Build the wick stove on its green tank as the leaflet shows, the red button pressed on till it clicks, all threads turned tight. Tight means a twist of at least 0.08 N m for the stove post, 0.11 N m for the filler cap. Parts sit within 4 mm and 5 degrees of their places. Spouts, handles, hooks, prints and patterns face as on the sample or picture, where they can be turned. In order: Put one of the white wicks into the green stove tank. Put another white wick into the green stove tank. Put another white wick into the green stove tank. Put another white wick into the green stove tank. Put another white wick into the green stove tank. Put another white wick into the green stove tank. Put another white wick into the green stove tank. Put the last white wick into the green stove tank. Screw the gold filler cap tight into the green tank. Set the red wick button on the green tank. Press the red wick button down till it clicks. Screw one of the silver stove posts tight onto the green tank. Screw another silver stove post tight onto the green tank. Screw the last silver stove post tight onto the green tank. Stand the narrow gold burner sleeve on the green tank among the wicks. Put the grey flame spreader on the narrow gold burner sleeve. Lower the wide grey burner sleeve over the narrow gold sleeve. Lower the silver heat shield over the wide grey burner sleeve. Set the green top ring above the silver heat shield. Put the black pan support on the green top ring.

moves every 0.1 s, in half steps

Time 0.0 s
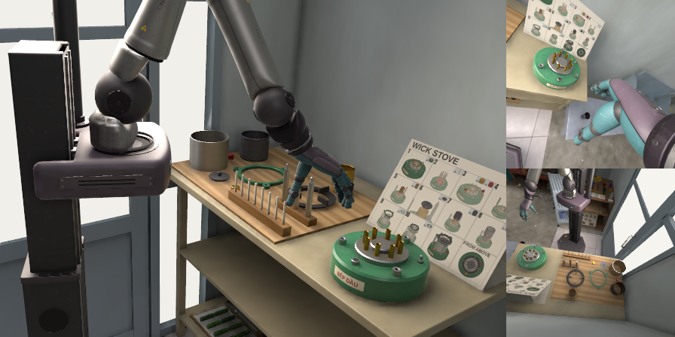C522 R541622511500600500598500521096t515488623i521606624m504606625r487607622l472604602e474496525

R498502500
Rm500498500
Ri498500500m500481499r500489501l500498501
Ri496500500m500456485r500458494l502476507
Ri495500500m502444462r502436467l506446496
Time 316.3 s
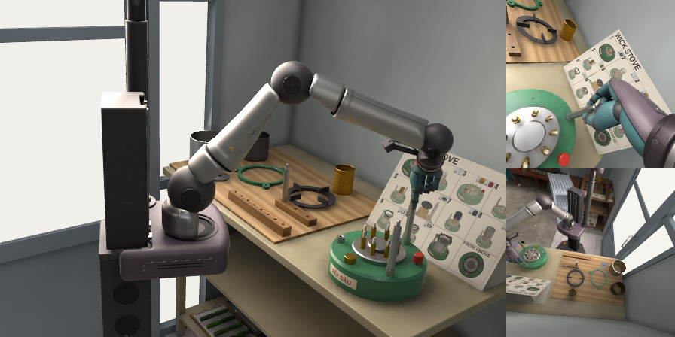C522 R614647573500600500529500596006t515531624i515561626m506543574r490540566l479539560e526571556

R498502498500594500500t502511497i502489496m500500498r500500497l500500498
R498502498500620500500t502519493i503482492m500500497
R497502495500632500500t503521492i503481492m500500497r500500497l501500497
R497500495498632500500t503521492m500500497r500500497l501501497e420470582
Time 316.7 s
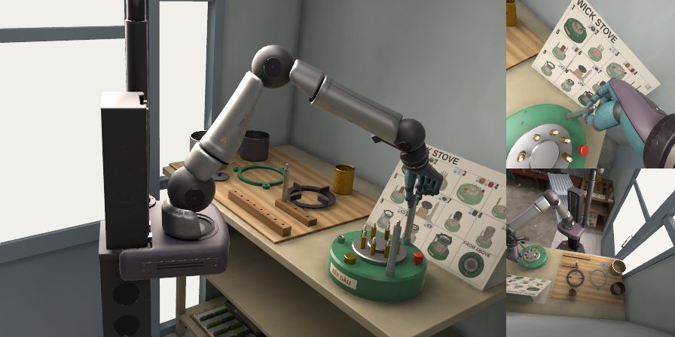C522 R614647573499600500581501559003t514533624i516559625m507543571r490540563l479539557e515564563

R496500497498630498500i503481493m500500497r500500497
R498502498498626498500t503520493m500500497r500500497l500500497e447512632
R498502498498626498500i504480492m500500497r500500497l500500498
R498502498498628498500
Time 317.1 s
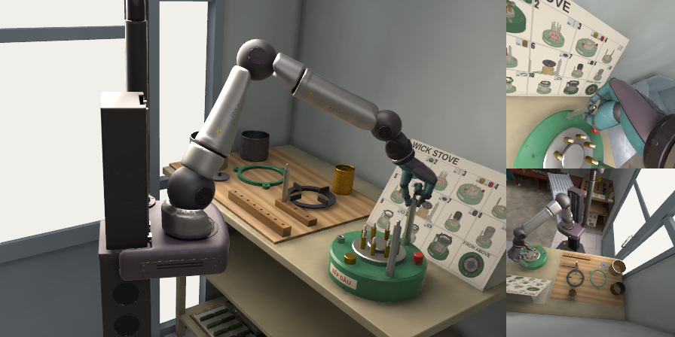C522 R614647572499600501600501493003t515533624i517559625m507544567r491540560l479539554e506564580

R498500498498632500500m500500497r500501497l500501498
R498498500496634499500e512638678
R498498500496636499500m500500497l500501498
R498498500496638499500m500501498r499501498
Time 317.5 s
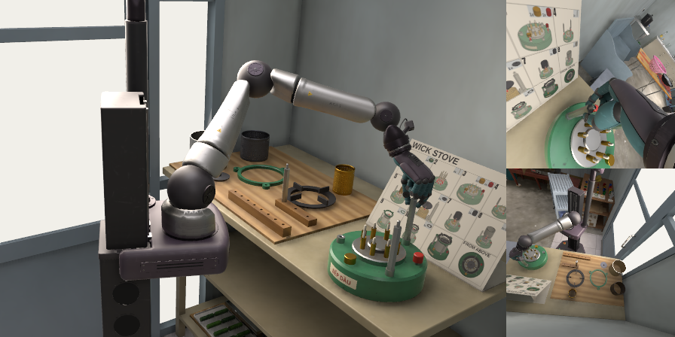C522 R614647572499600502570502429003t514533624i519559625m507544564r491541557l479541552e507581608

R498500500496638499500
R498500500496640501500t505521492m500501499r499501499l500501499
R498500500498638502500
R496500499498614502500
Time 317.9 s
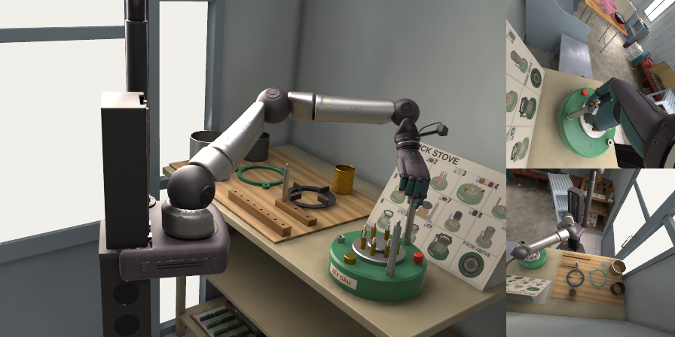C522 R614647572501600501503501400004t513533624i519559625m507545563r490542556l478542551e520600613

R496500497498572502500t508521492r500501499
hold
hold
hold
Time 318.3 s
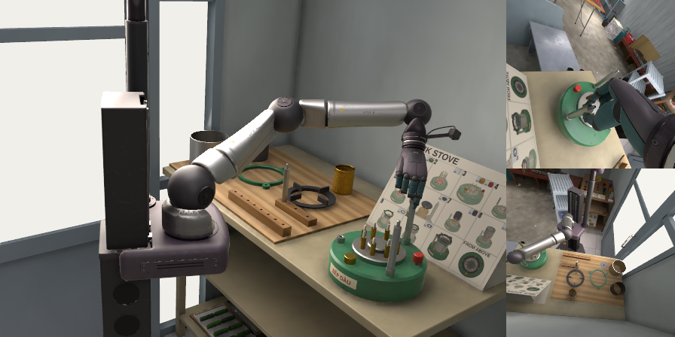C522 R614647572501600500481500402004t515533624i519559625m507545563r490542556l478542551e528605609

hold
R500500498500496500500t504515495i500486495
R500500498500490500500t501504499i499496499
R500500498500480500500t500499500i500501500e485498513
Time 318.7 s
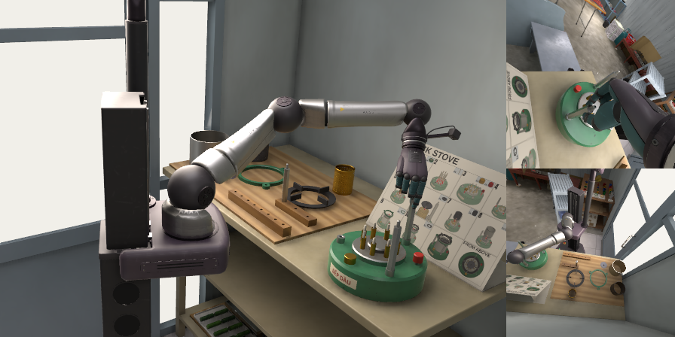C522 R614647572501600500482500402005t515533624i518559625m507545563r490542556l478542551e528605609

R498500498502466502500t500497500i501503500
R500500498502430500500t500495500i501504500
R500500498502392500500i501504500
R498500498500362500500i499503500m500499502r500499502l500499501
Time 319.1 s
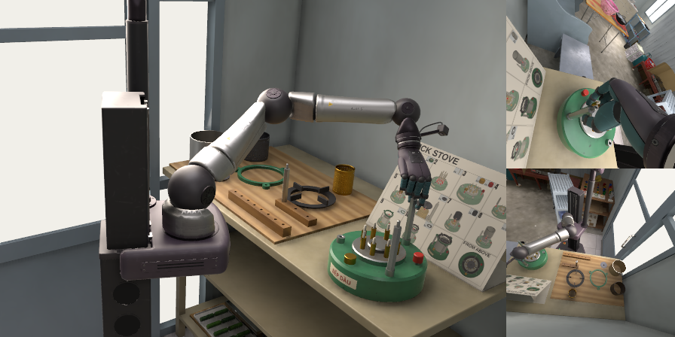C522 R614647572500600502523502403012t515527624i519564625m507545563r490542556l478542551e520600613

R497502495498348500500i498502500m500499506r500499504l500499504e396376479
R498504498498346498500i497502500m500498507r500498508l500499503
R498506498498348498500m500499507r500499506l501499505
R498504500499356496500m500500505l500500503
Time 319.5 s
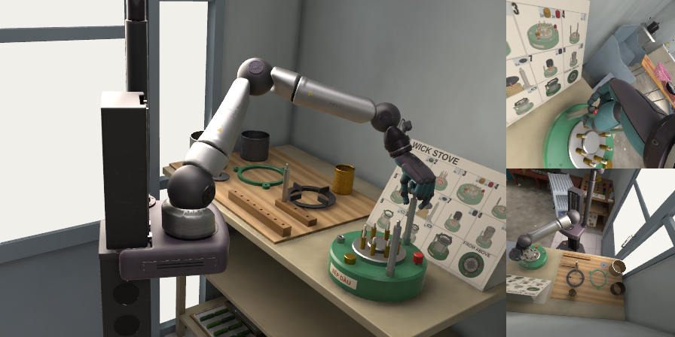C522 R614647572498600502582502442013t515527624i516566625m507543570r490540562l478540555e507579606

R498502500499364496500m500500502r500500502l500500503
R498496502501368496500m500500502r500500502l500500502e510412314
R498492502501372494500i499500500m500500502r500500502
R500490502503370495500r500500502
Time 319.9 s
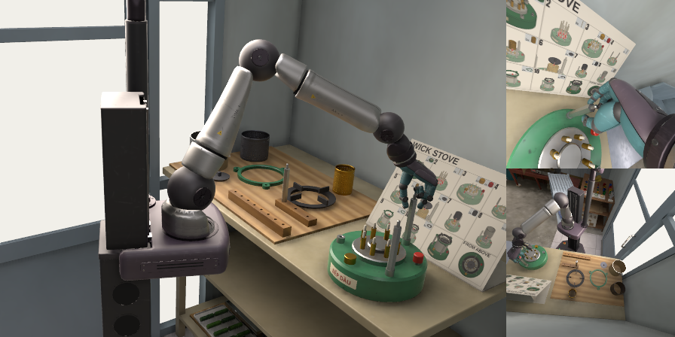C522 R614649572498600500598502519013t515527624i515567625m507543574r490540565l478540558e507563578

R500490502503364495500l501500501
R502492502503354496500e579528401
R500494500505346497500m499501500l500499501e597550421
R498496500504348499500l500499501
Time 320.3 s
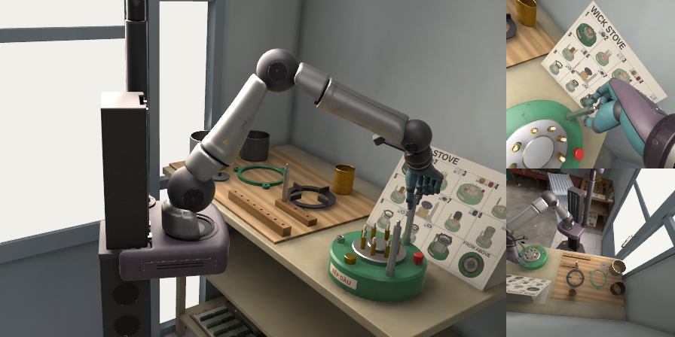C522 R614648573499600498564502576013t515527624i515567626m507543574r490540566l479540559e518565561

R497498495506384499500
hold
R497498495504470501500
hold
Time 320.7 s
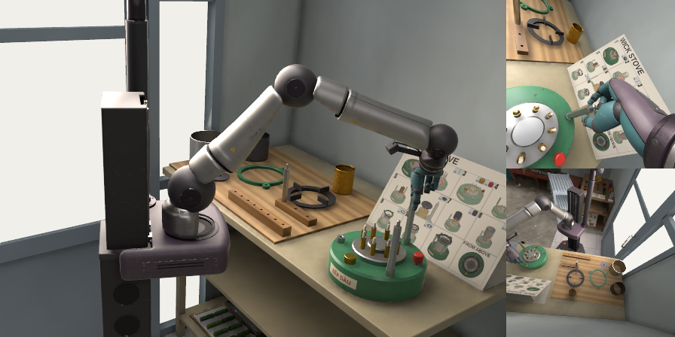C522 R614647573500600500519500598013t515527624i515567626m506544574r490540566l478539560e528572555

R498500500
hold
Rt500504500i500494500
R498502500500504500500
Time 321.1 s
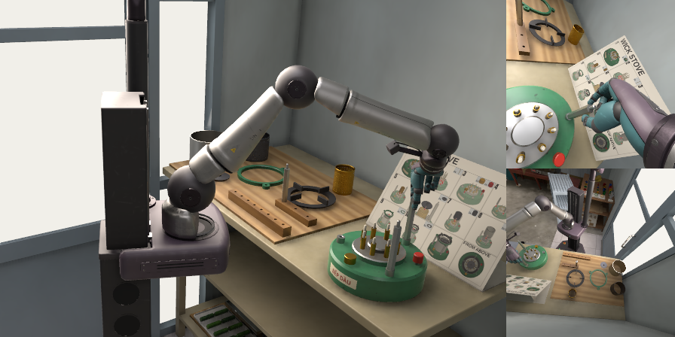C522 R614647573500600501519500598011t515528624i515564626m506544574r490540566l478539560e529573555

R496502499500506500500
R496500499500508500500t500503501i501494500
R496500499500514500500t500503501i500499500
R496500497500520500500t500504500
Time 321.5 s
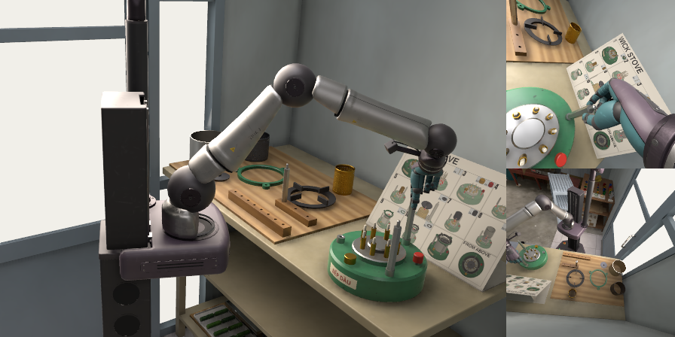C522 R614647573500600501524500597007t514531625i515562626m506544574r490540566l478539560e528572555

R498502498500540500500t501506498i501491497r500500499
R498502500500574500500t502513495i503482494m500500497r500500497l501500498
R498502500498606500500t502514495i503481493
R496500497498626500500t502509497i502489496m500500497r500500497l501501497
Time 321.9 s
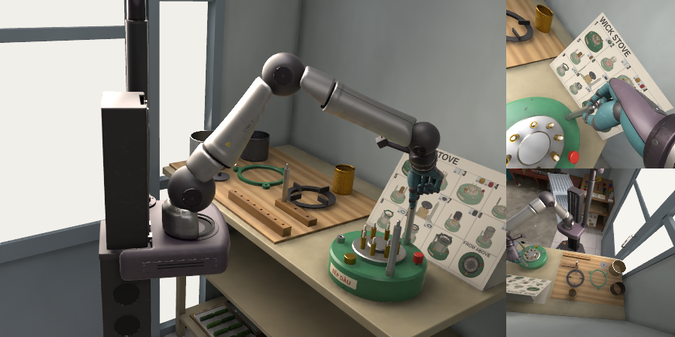C522 R614647573499600500553500585005t514532624i516559625m506544572r490540564l479539558e521567558

R497500495498632500500t502512497i502488496m500500497r500500497l501500497e414460575
R497500495500632498500t502514496i502486495
R496502497500630498500t503516495i503483494m500500497r500500497l500500498
R496502497500628498500t503518494i504480493m500500497r500500497l500500498e452520641
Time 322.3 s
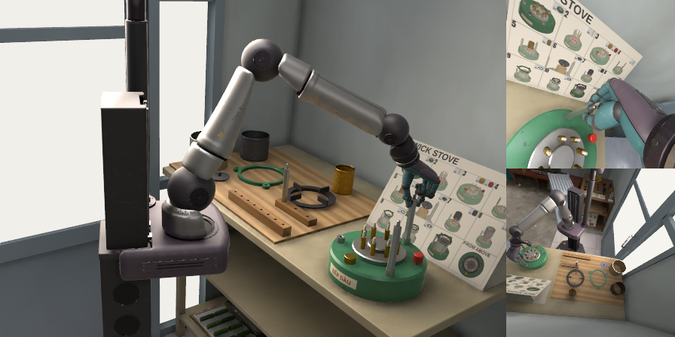C522 R614647572499600501598501521004t515533624i516560626m506544569r490540560l479539555e509562571

R496502497498626498500t503520493i504478491l500500498
R498500500498628500500m500500497r500501497l500501498
R498500500496632499500m500500497l500501498
R498498500496636499500e519644671
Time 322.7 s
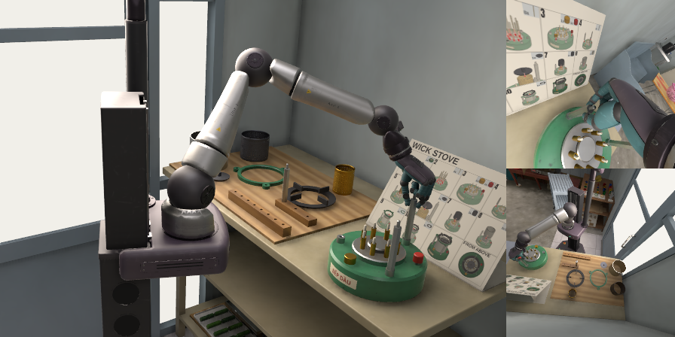C522 R614648572499600502588502453004t515532624i516559625m506545565r490541557l479540552e505572597

R496498499496640499500m500500497r500501499l500501499
R498498502496640499500
R498498502496640499500
R498500502496640501500r499501499l500501499
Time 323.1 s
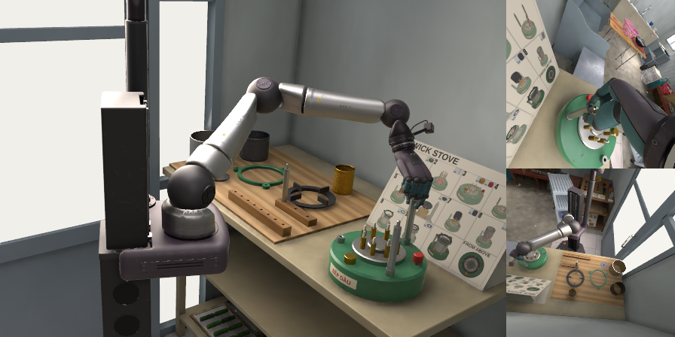C522 R614647572500600502532502405004t514532624i516559625m506545563r490542557l478541552e513594614

R498500500498632502500
R496500499498598502500
hold
hold
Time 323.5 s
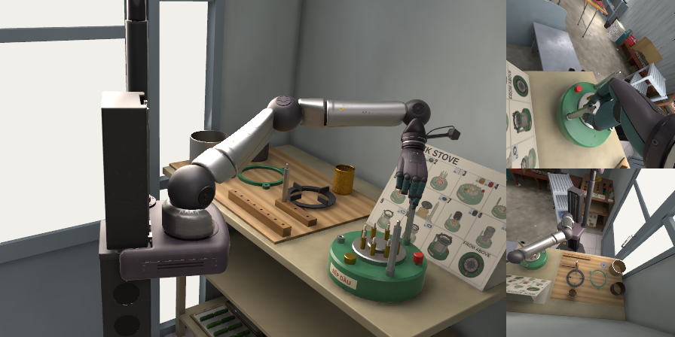C522 R614647572501600500484500401004t514532624i516559625m506545563r490542556l478542551e527604609

hold
hold
hold
R498500498500496500500t502511497i502489497
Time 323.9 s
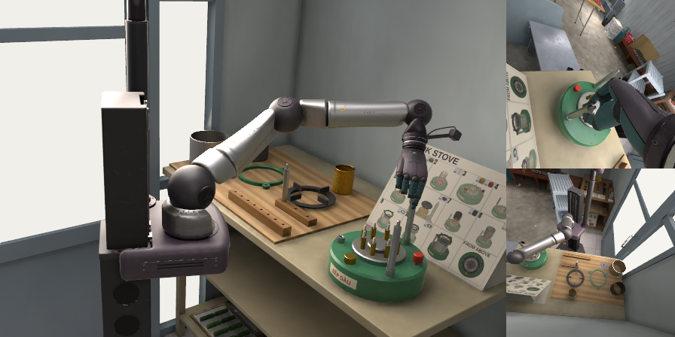C522 R614647572500600500481500402004t515532624i516559625m506545563r490542556l478542551e528605609

R500500498500490500500t499500500i500499500
R500500498500480500500t500498500i500502500
R500500498500466500500t500496500i499504500e472488519
R500500498500430500500t500494500i499507499m500500502r500499502l500499501
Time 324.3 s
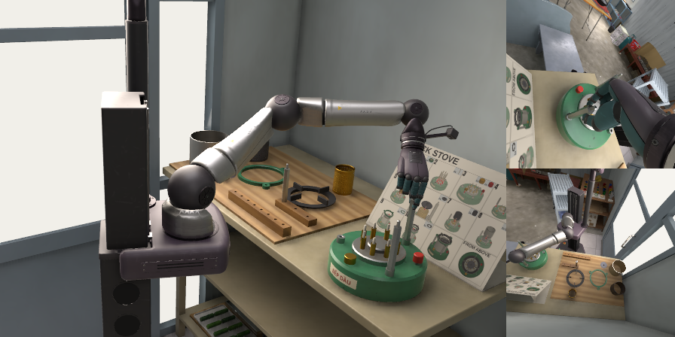C522 R614647572500600500490500401008t514530624i516561626m506545563r490542556l478542551e526604610

R500500498500392500500t501496500m500497504r501497503l501497503
R498500498500362500500m500499507r500499506l500499504e393404515
R496502497500350500500t501500500i500501500m500500504r500499504l501499503
R497502495498346498500m500500503r500500503l501499506
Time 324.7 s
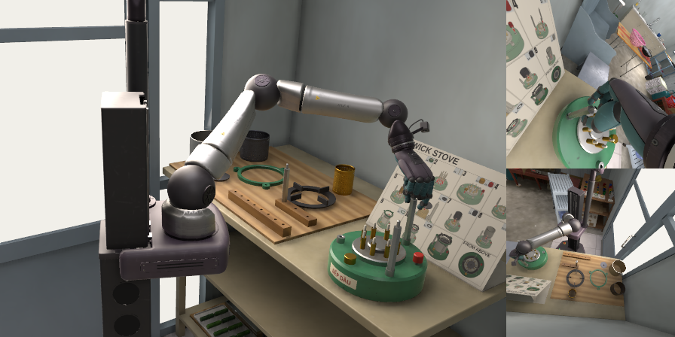C522 R614647572499600501551502414014t515526624i515568625m506543568r490540561l478540554e512591613

R496504497500348498500m500500502r500500502
R498504498501356496500r500500502
R498500500501364496500m500500502r500500502
R500496502501370494500m500500502r500500502e510414316
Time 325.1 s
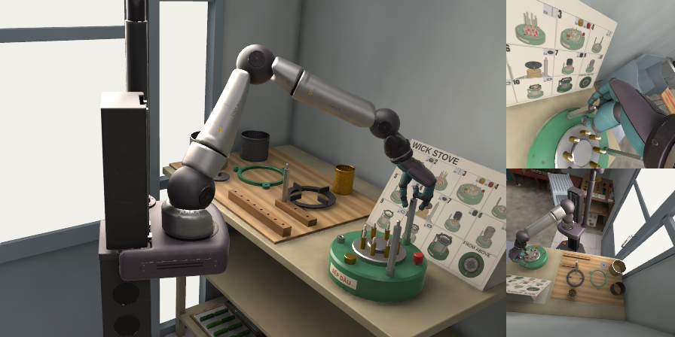C522 R614649572497600501599503485014t515526624i515568625m506542571r490540564l479539559e506568591

R500492502501372494500m500500502r500500502
R500490502501372494500m500500502r500500502
R500490500503364495500m500500502e558502381
R500492502503354496500m500501502
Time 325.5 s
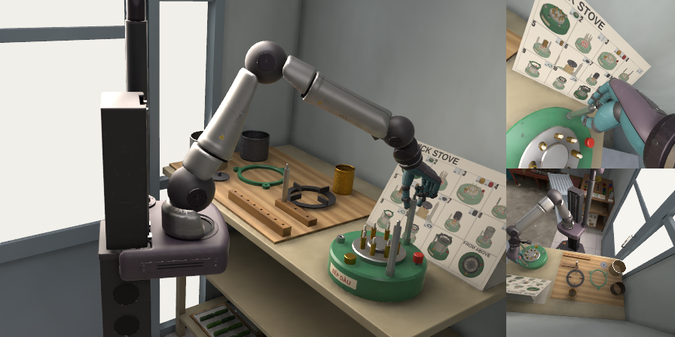C522 R614648573498600499590502544014t515526624i515567625m506542572r490540566l479539559e511562567

R500494500505346497500
R498496500505348497500
R497498495506384499500m500501501
hold
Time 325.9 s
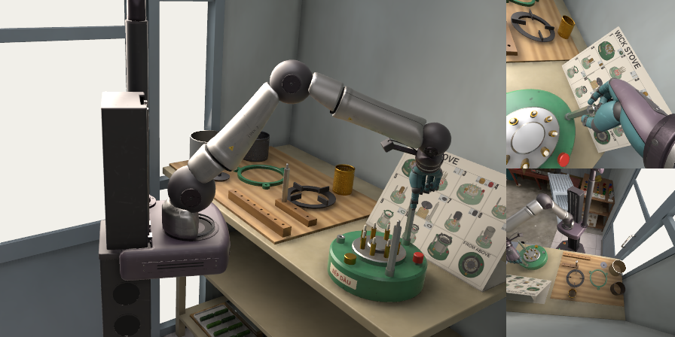C522 R615647573500600499526501596014t515526624i515567625m506543574r490540566l479539559e525570556

R495500495504470501500
R496500497
hold
hold
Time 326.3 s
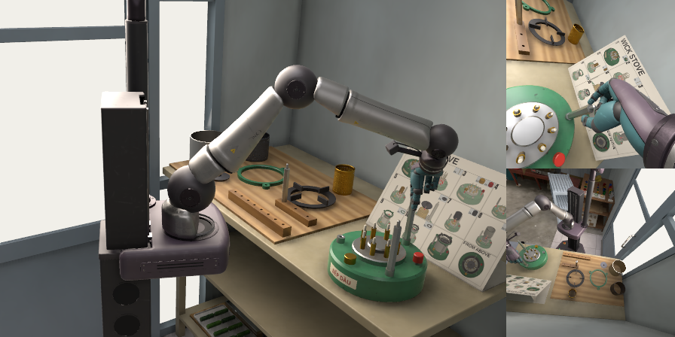C522 R614647573500600500519500598014t515526624i515567625m506544574r490540566l479539559e528573554

R498500500500502500500t500505500i500496500
R498500500500504500500
R496500499500508500500t500505500i500496500
R496500499500510500500t500504500i500496500
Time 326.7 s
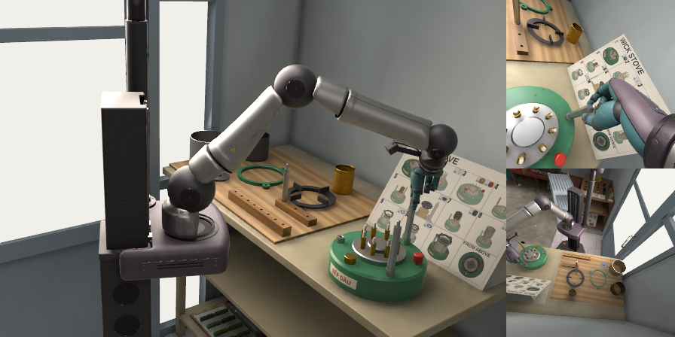C522 R614647573500600500520500598008t515531624i515564625m506544574r490540566l479539559e528572554

R496500497500518500500t500505500i500496500
R498502500500530500500t500499500i500495500
R498502500500560500500t501505499i501496499
R498502500500594500500t502513496i502488496m500500497r500501498l500501498e431454539
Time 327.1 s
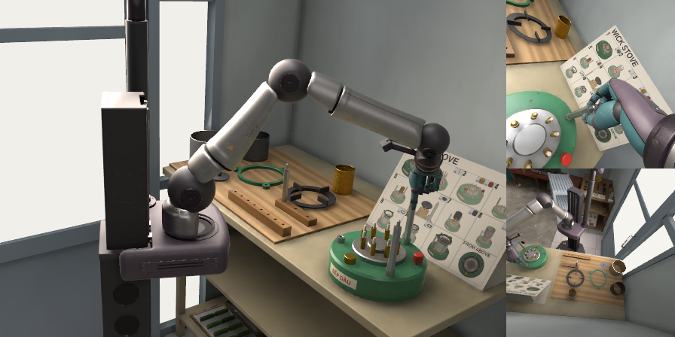C522 R614647573500600500541500591006t515531625i516561626m506544574r490540566l479539559e525570555

R498502498500620500500t503522492i503482492r500500497l501500497
R498502498500632500500t503522491i503481492m500500497
R498500498500632500500t503523492m500500497r500500497l501500497
R498500498498630500500i503481493m500500497r500500497e432486605
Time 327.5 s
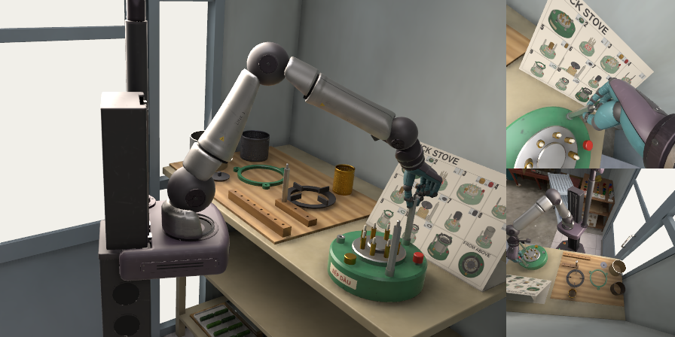C522 R614648572498600500590501544003t515534624i516560625m506544570r490540562l479539556e512563564

R498502498498626498500t502521493m500500497l500500498
R498502498498624498500t502521492m500500497r500500497l500500498
R498502498498624498500e473566678
R498500498498628498500m500500497r500501497l500501498
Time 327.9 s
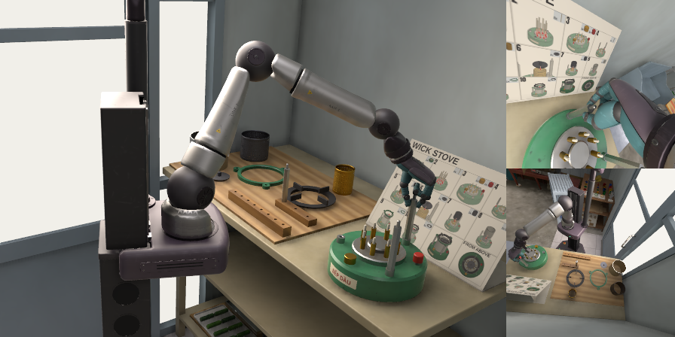C522 R614648572498600502598502478003t515534624i516560625m507544567r490540559l479539554e505565585

R498498498496634499500
R498498500496638499500m500500497l500501498
R498498500496638499500m500500497r499501498
R498498500496638499500
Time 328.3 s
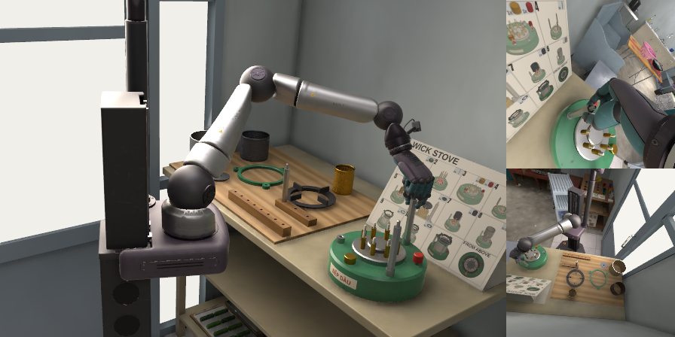C522 R614648572500600502558502418004t515533624i516560625m507544564r490541557l479540551e508585610

R498500498496640501500
R498500498496640501500m500501499r500502499l500501500e618608481
R496500497498618502500
R496500497498576502500
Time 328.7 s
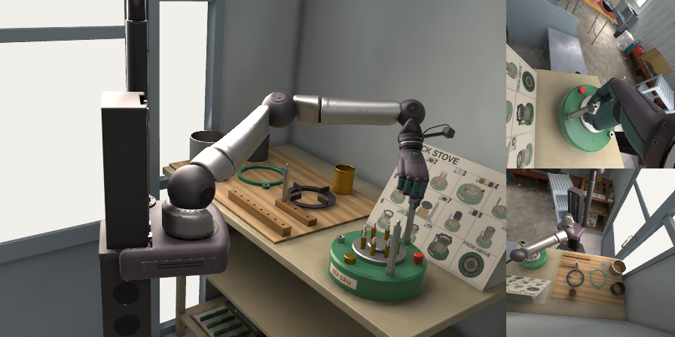C522 R614648572501600501497501400004t514533624i516560625m507545562r490543556l478541551e524602611

hold
R496500497500514502500
hold
hold
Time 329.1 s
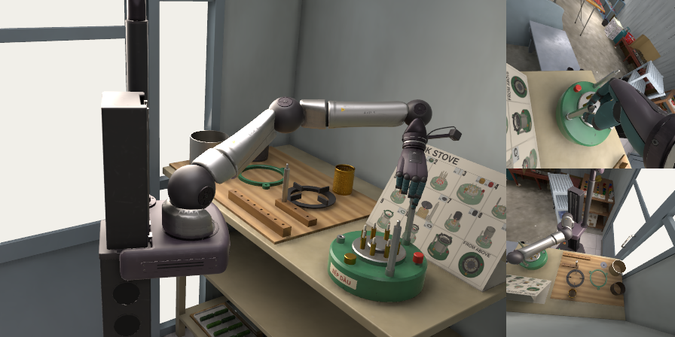C522 R614648572500600500481500402004t514533624i516560625m507545562r490543556l478541551e528605609

hold
R498500498500496500500t503517495i503485495
R499500496500490500500t501506499i501495499
R499500496500480500500t500499500i500501500
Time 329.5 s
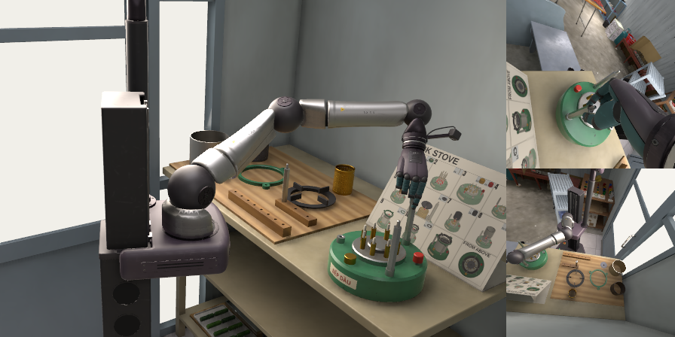C522 R614647572500600500483500401005t515532625i516560625m507545562r490543556l478541551e528605609

R499500496500466500500t500497500i499503500
R500500498500430500500t500496499i499505499
R500500498500392500500t500495500i499506500m500499505r500498504l500499502e408434533
R498500500500362500500i500504500m500499504r500499504l501498505
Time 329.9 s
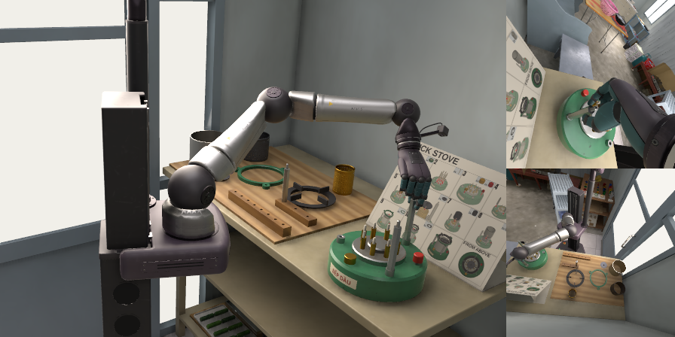C522 R614647572500600501523501403013t514527624i515566625m507544565r490542558l478541552e520599613

R496500497500350500500t500498500m500499508r500498507l500499504
R496502497500346498500m500500504
R498504498500348498500r500500503l500500502
R498504500501356496500m499500502r500500502
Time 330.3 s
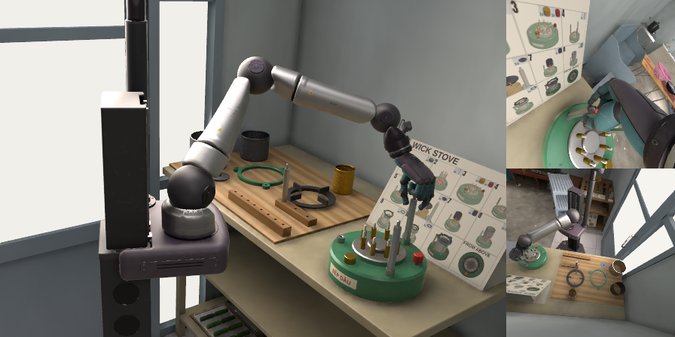C522 R614648572498600502582503442014t514526624i515567625m507544570r490541563l478540556e507578604

R498502500499364496500r500500502e493386317
R498496502501370494500m500500502l500500502
R500492502501372494500m500500502r500500502
R500490502503372495500m500500502e539476357
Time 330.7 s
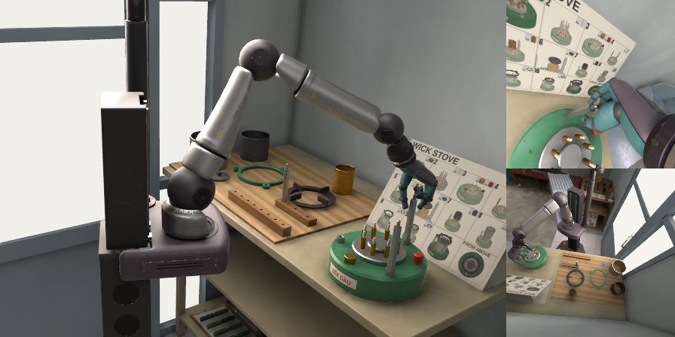C522 R614649572497600500599503511014t514527624i515567625m506544572r490541565l478540558e507563576

R502490500503364495500m500500502l501500501e556504383
R500492502505354495500m500500502e578528403
R500494500505346497500
R500494500505348497500l500499501
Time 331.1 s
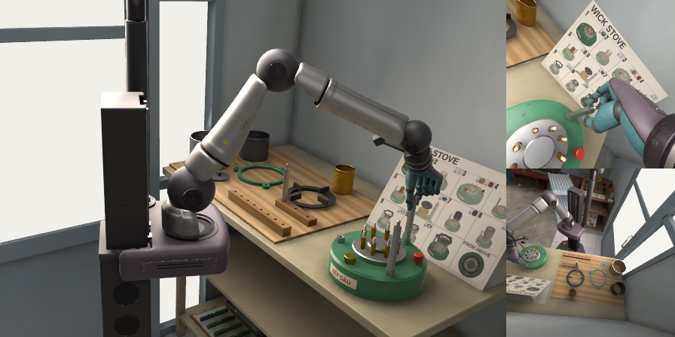C522 R614648573499600498565502576014t514527624i515567625m506543574r490541566l479540559e518565560

R499496496504384499500
R497498495504430499500
R495498495504470501500
hold
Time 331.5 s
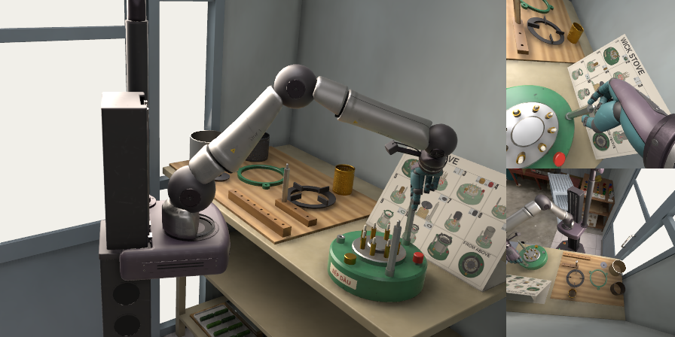C522 R614647573500600500519500598014t514527624i515567625m506543574r490541566l478539560e528572554

hold
hold
R498502500500502500500t501505500i500496500
R498502500500504500500
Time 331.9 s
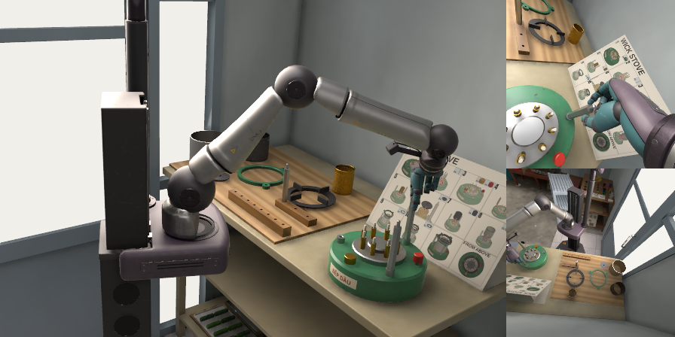C522 R614647573500600500519500598011t515529624i515565625m506543574r490541566l478539560e528573554

R498502500500508500500i500496500
R498500500500510500500t500504500i500496500
R498500500500518500500t500504500i500496500
R498500500500528500500t500499500i500495500
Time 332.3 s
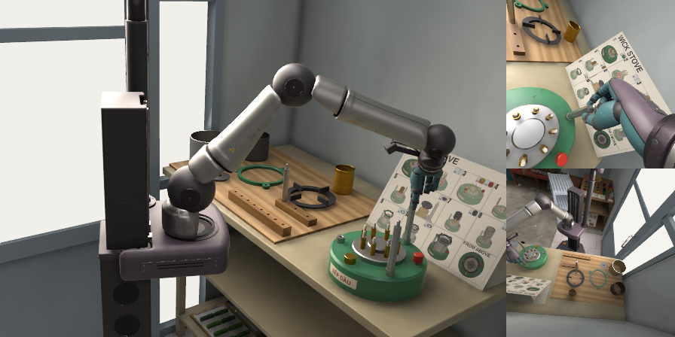C522 R614647573500600500526500597006t515532625i515562626m506543574r490541566l478539560e527572554

R498502500500560500500t501506498i501493498m500500499r500500499l500500499
R498502500500594500500t502515495i502486495m500500497r500500497l501500497
R496502497500620500500t503523492i504481492
R496500497500632500500m500500497r500500497l501501497e413454570
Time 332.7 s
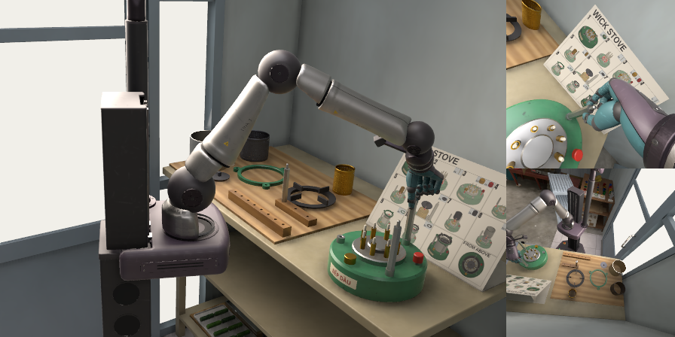C522 R614648573499600500568501573004t515533624i517559625m506544572r490541564l479539557e519565558

R496500497500632498500m500500497r500500497l501501497
R496502499498626498500i501481492m500500497
R496502499498622498500i501481492m500500497r500500497l500500498
R498502498498620500500t504520493m500500497r500500497l500500498e462532651
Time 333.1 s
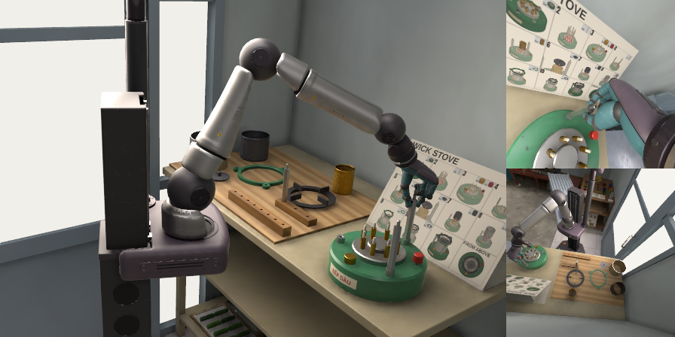C522 R614648572499600500598501521003t515534624i516560625m506544568r490541561l479540555e508562572

R498502498498622500500
R498500498498628500500m500500497r500501497l500501498
R498498500496634497500
R498498500496638497500m500500497
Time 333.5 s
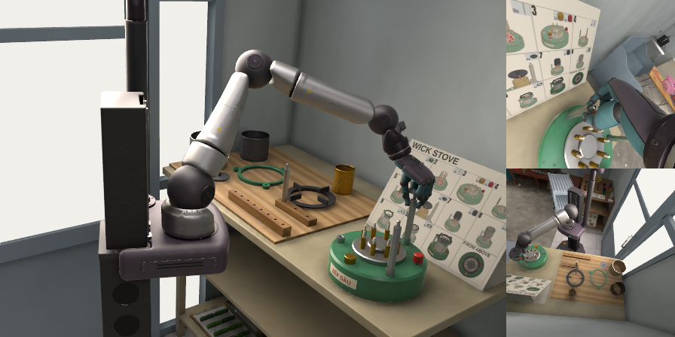C522 R614648572499600502584502446004t516533624i516559625m507544565r490541557l479541552e505573599

R498498502496638499500m500501498r499501499l500501499e550650618
R498498500496638499500
R498500500496638501500
R498500500498640502500r500501499
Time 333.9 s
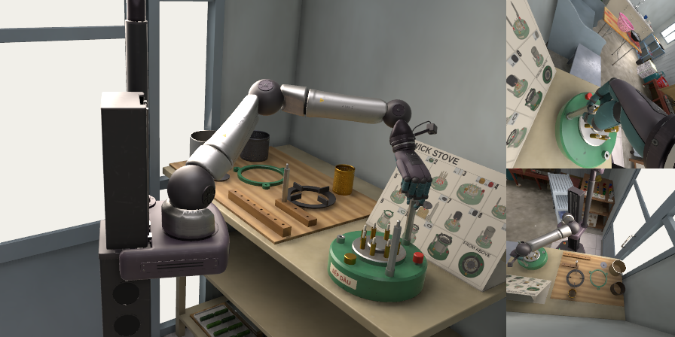C522 R614648572500600501525501403004t515533624i516559625m507545563r490542557l478541551e514595614

R498500500498620502500
R496500497498582502500
hold
hold
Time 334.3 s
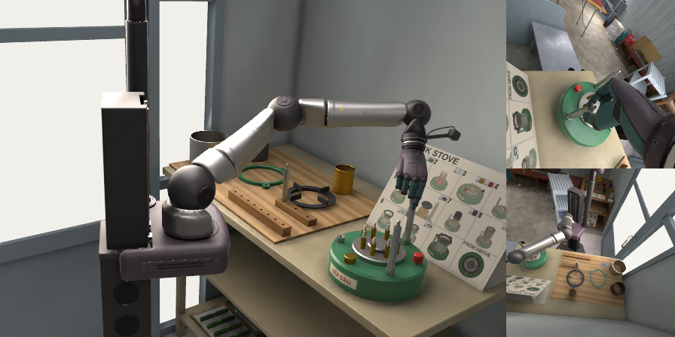C522 R614648572501600500482500402004t515533624i516560625m507545563r490543556l478541551e527604609

hold
hold
R498500498500496502500t503517494i502485494
R498500498500490500500t501507498i501494498
